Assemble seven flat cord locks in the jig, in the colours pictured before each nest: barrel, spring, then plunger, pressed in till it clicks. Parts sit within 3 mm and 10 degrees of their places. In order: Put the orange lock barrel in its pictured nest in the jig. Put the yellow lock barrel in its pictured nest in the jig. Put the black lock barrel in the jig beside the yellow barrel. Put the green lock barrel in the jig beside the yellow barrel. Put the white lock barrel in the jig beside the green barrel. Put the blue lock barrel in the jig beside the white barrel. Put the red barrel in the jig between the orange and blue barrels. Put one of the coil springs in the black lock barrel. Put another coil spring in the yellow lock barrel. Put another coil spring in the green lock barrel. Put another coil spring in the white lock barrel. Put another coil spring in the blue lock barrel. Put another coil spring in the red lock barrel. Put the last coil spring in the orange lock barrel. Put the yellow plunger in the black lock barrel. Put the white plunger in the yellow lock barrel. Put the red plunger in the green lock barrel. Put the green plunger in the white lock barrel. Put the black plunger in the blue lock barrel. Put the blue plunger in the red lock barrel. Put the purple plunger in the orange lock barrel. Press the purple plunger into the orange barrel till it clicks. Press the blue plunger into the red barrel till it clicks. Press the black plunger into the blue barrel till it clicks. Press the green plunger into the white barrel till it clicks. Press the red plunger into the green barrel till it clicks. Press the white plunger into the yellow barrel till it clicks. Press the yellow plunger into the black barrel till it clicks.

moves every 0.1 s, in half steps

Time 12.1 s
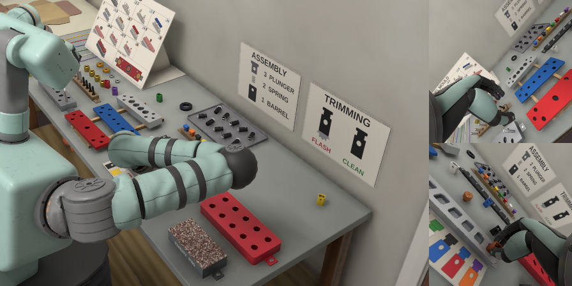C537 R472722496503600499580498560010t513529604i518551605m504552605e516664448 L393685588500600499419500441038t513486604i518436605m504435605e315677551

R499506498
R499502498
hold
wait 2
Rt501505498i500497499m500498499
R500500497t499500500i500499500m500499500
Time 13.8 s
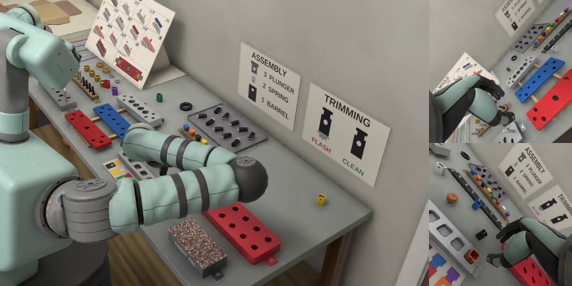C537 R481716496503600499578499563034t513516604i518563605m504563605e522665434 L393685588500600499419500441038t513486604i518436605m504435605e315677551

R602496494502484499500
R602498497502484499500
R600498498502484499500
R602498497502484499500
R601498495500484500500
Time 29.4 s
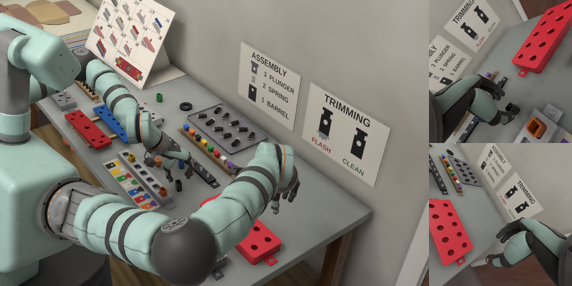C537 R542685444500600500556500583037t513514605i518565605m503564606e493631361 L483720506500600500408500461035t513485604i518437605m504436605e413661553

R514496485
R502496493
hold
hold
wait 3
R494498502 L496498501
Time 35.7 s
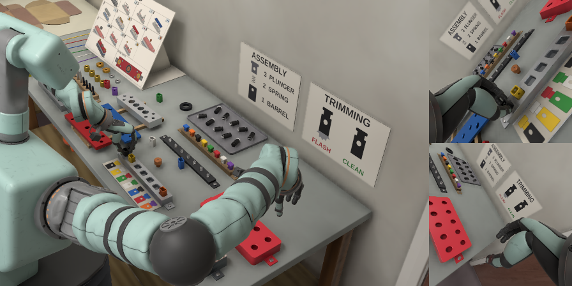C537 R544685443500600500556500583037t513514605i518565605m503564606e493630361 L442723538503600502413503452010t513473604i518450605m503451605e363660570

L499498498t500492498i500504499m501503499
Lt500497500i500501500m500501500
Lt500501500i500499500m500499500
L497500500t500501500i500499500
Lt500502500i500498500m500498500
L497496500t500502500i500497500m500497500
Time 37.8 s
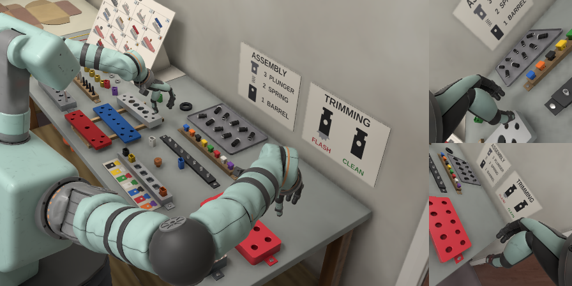C537 R544685443500600500556500583037t513514605i518565605m503564606e493631361 L465715584501600501420501440036t513485605i518437605m503436606e373658569

L521498562500492500500
L518498559500490500500
L517498560502490499500
L512500570503490500500
L505500578501486502500
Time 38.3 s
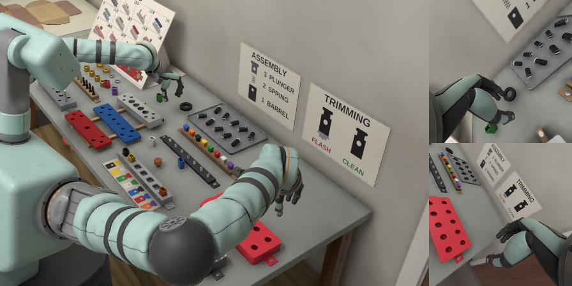C537 R544685443500600500556500583037t513514605i518565605m503564606e493631361 L471715602501600501425501434036t513485605i518437605m503436606e383662568

L491498572500484500500
L477498557500484500500
L465498543503484500500e500498500
L455498531503486500500
L454500522500488500500
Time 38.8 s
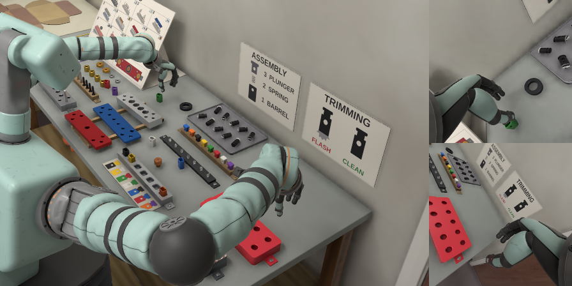C537 R544685443500600500556500583037t513514605i518565605m503564606e493630361 L465716620500600501436501423036t513485605i518437605m503436606e384662567

L460508513498492501500
L472514506500496500500
L484518502
L493514500
L497506500
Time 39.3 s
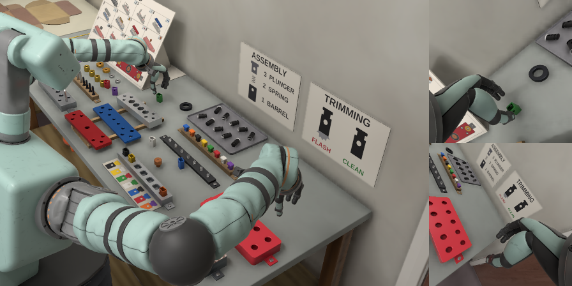C537 R544685443500600500556500583037t513514605i518565605m503564606e493631361 L459720622500600500439500421036t513485605i518437605m503436606e380664568

hold
L498498497
hold
hold
hold
L499506498t500493500i500505500m500506500
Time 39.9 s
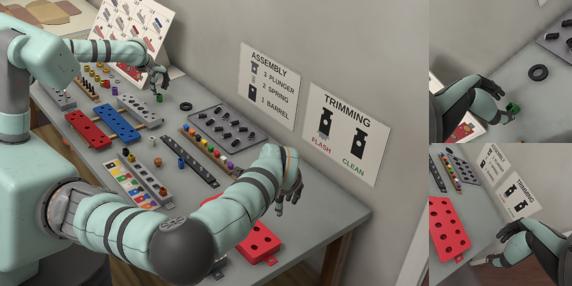C537 R544685443500600500556500583037t513514605i518565605m503564606e493631361 L459721622500600500439500421035t513485605i518437605m503436606e380664568

L498516497
L496518498498498501500i500505500m500506500
L497516500t500494500i500505500m500506500
L497512500t500495500i500505500m500506500
L498506497t500495500i500505500m500506500
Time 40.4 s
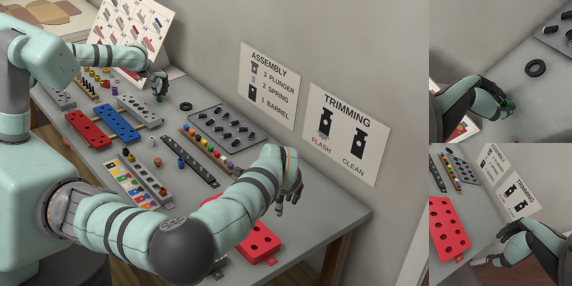C537 R544685443500600500556500583037t513514605i518565605m503564606e493631361 L459725622499600500440499420019t513476605i518444605m503445606e381666568

Lt500495500i500505500m500506500
Lt500494500i500505500m500506500
Lt500498499i500505500m500506499
Lt500496499i500502500m501502499
L497498500t500491497i500504498m501502498
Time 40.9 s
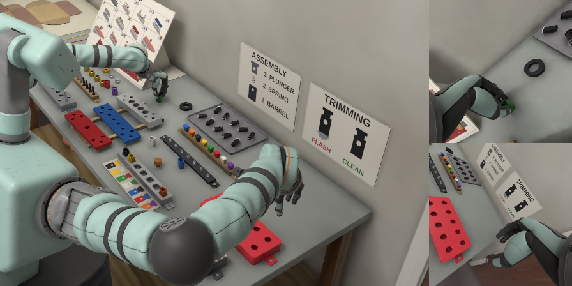C537 R544685443500600500556500583037t513514605i518565605m503564606e493631361 L459726621499600500440499420011t513474605i518449606m503450606e381667568

L497496500t501486496i500505498m501503498
L499484498
L498468497i499507498m500505498
L495450484502502499500
L495438466
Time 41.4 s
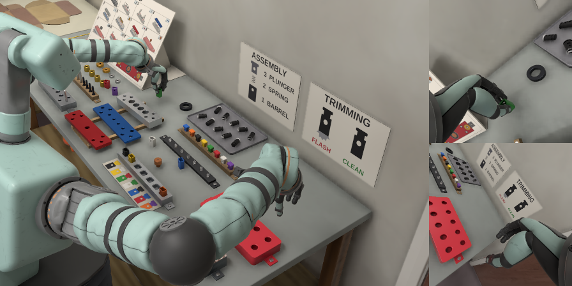C537 R544685443500600500556500583037t513514605i518565605m503564606e493631361 L459718619500600500439500421010t513472605i517449605m504450606e378663569

L494448438500506500500e470460503
L491466414498508501500
L490480403498508501500
L491492400497510500500
L491498400497510500500
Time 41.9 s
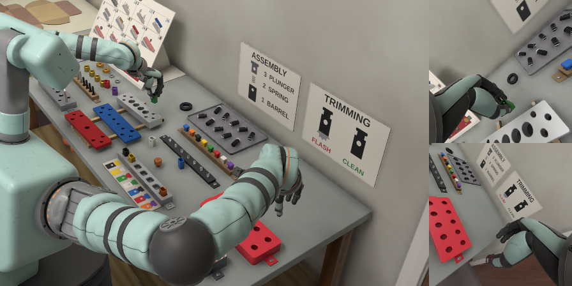C537 R544685443500600500556500583037t513514605i518565605m503564606e493630361 L457712598500600501434500425010t513472605i517449605m503450606e368655569

L491498400498510501500
L492498399498510501500
L491498397497508500500
L489498398498508501500
L491498400498510501500
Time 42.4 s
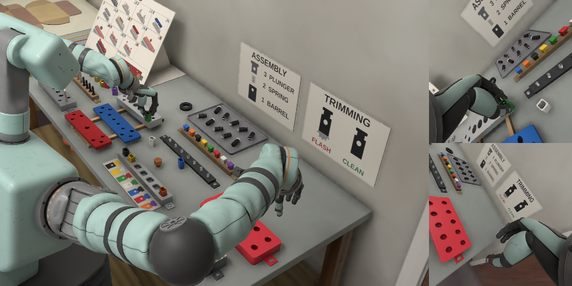C537 R544685443500600500556500583037t513514605i518565605m503564606e493630361 L455712570500600500428500431010t513472605i517449605m503450606e366652569

L492498399497510500500e519492499
L491498397498510501500e526488498
L492498399498510501500
L492498399500510500500
L490498403500508500500
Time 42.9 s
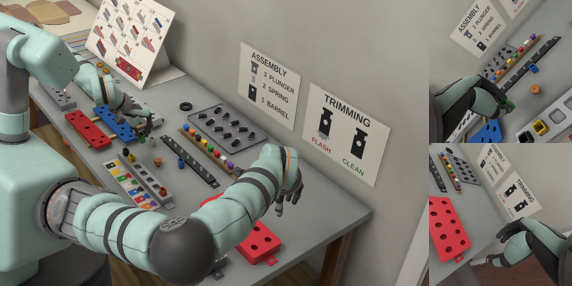C537 R544685443500600500556500583037t513514605i518565605m503564606e493630361 L453712539500600501421501439010t513472605i517449605m503450606e374650568

L491500407498508501500
L492508422
L492518442
L496524468
L497524490
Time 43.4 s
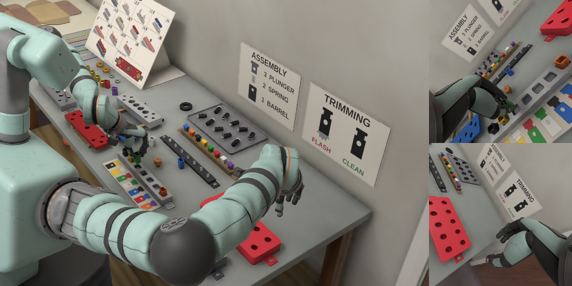C537 R544685443500600500556500583037t513514605i518565605m503564606e493630361 L452717523499600500419500441010t513472605i517449605m503450606e387652565

L497516500
L496508501
hold
hold
L500498500
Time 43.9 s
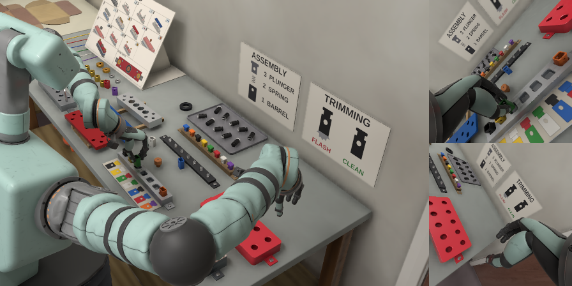C537 R544685443500600500556500583037t513514605i518565605m503564606e493630361 L452719524499600500419500441010t513472605i517449605m503450606e388654566

hold
hold
hold
L494500499499510496500
L494504499498518494500
L494508499
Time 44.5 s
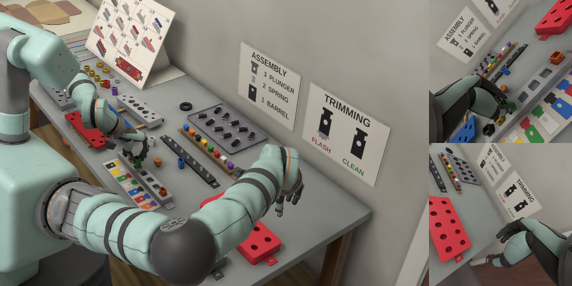C537 R544685443500600500556500583037t513514605i518565605m503564606e493630361 L452719523501600499417501445010t513472605i517449605m503450606e385656567

L496510501
L497510500
L499510498
L497506500502500499500
L497502500
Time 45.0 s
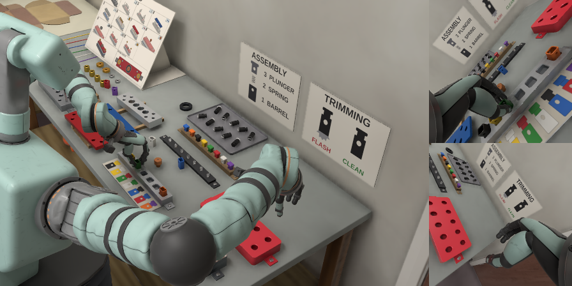C537 R544685443500600500556500583037t513514605i518565605m503564606e493630361 L452723523502600499415501447010t513472605i517449605m503450606e385659567

L497500500
hold
hold
Lt500491497i500505498m500504499
L497498500t500497499i500502499m500501499
Lt500501500i500499500m500499500
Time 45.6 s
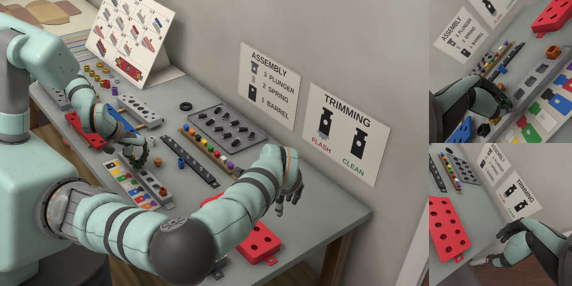C537 R544685443500600500556500583037t513514605i518565605m503564606e493630361 L452723523502600500415502447010t513472605i517449605m503450606e385659567

Lt500501500i500499500
Lt500502500i500498500m500498500
L497496500t500502500i500497500m500497500
L497486500t500506500i500494500m500494500
L498474504t500510500i500490500m500490500
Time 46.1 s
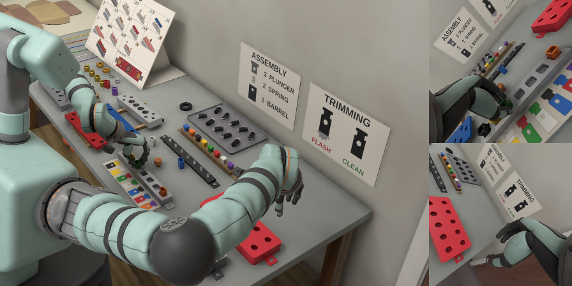C537 R544685443500600500556500583037t513514605i518565605m503564606e493630361 L452723523502600500415502447016t513475605i517446605m503447606e385658567

L502466523500494500500m500491500
L509462546500486500500
L514474569500480503500e478474501
L517490584500474503500
L518496589500472500500
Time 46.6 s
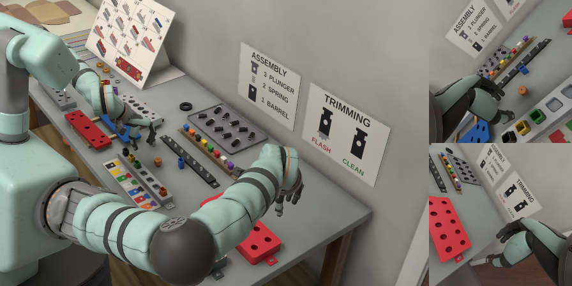C537 R544685443500600500556500583037t513514605i518565605m503564606e493630361 L455716538501600499424500435035t513484605i518437605m503437606e379652568

L517498584500474500500
L514502572501480502500
L512508556501484502500
L506514535502490499500
L500518517
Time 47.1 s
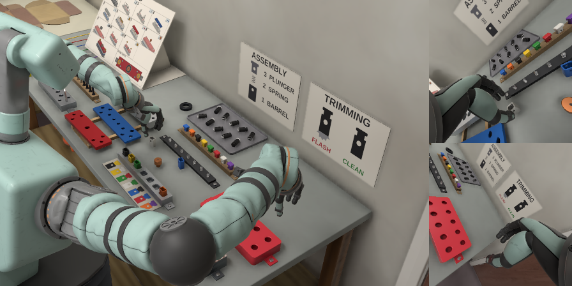C537 R544685443500600500556500583037t513514605i518565605m503564606e493630361 L459718556500600499436499423035t513484605i518437605m503437606e378654568

L499512506
L498506501
hold
hold
hold
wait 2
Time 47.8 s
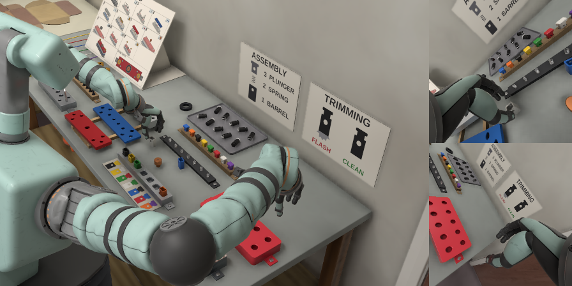C537 R544685443500600500556500583037t513514605i518565605m503564606e493630361 L460720557500600500436500423035t513484605i518437605m503437606e378656568

L497506500500498500500t500493500i500505500m500506500
L499516498
L499520498i500505500m500506500
L497516500t500494500i500505500m500507500
L497510500t500495500i500505500m500506500
